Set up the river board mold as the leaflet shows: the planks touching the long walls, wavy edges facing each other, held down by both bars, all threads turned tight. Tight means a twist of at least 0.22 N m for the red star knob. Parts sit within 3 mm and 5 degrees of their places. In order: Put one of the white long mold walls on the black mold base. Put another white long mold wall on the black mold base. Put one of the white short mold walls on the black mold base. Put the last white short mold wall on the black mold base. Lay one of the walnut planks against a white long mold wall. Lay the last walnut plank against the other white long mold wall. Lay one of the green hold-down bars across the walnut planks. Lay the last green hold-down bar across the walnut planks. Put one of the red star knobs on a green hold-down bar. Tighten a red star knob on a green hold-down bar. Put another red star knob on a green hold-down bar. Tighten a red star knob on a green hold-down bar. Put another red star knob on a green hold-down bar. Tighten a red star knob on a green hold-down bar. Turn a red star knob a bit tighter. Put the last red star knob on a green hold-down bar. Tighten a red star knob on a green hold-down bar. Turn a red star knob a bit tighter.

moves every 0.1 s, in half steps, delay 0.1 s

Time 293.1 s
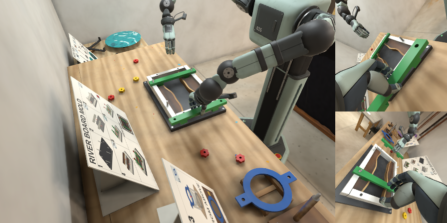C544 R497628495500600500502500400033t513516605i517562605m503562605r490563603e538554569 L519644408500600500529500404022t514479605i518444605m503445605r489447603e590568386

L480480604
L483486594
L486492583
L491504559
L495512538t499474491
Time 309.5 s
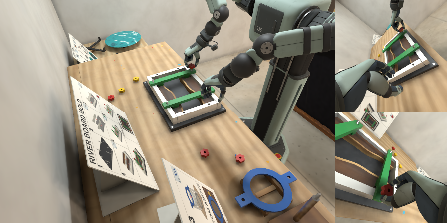C544 R519646487500600500400500498014t513521604i513558605m505538553r492536547e536548524 L533629402500600500567500426033t513484605i518438606m503438605r489437602e615560375

R503508501
R502508503
R502506503
hold
R501498502t502514497
hold
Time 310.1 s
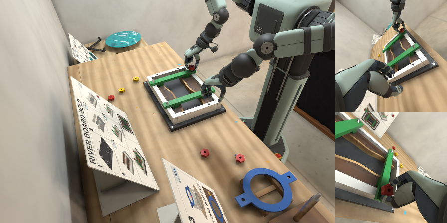C544 R519648487500600500400500498014t513520605i513557605m505538553r491536547e536549523 L533629402500600500568500426033t513484605i518438606m503438605r489437602e615560375

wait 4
R501502502
R500504504
R500506504
R501498502
R501498502
hold
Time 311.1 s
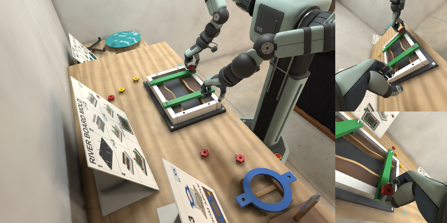C544 R519648487500600500400500498014t513520605i513557605m505538553r491536547e536549523 L533629402500600500568500426033t513484605i518438606m503438605r489437602e615560375

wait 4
R500504504
R500506504
R501498502
R501498502
hold
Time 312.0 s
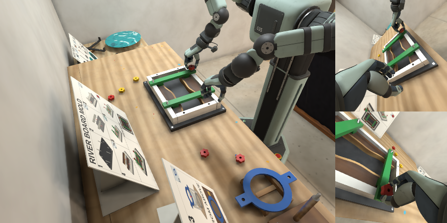C544 R519648487500600500400500498014t513520605i513557605m505538553r491536547e536549523 L533629402500600500568500426033t513484605i518438606m503438605r489437602e615560375

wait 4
R499500503
R499502505
R499504505
R501500502
R499498503
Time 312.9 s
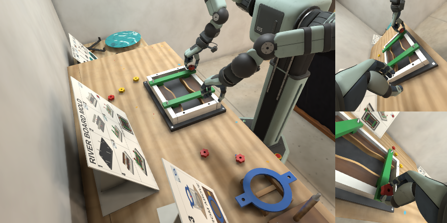C544 R519648487500600500400500498014t513520605i514557605m505538553r491536547e536549524 L533628402500600500568500426033t513484605i518438606m503438605r489437602e615560375

hold
hold
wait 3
R499500505
R497500506
R497502506
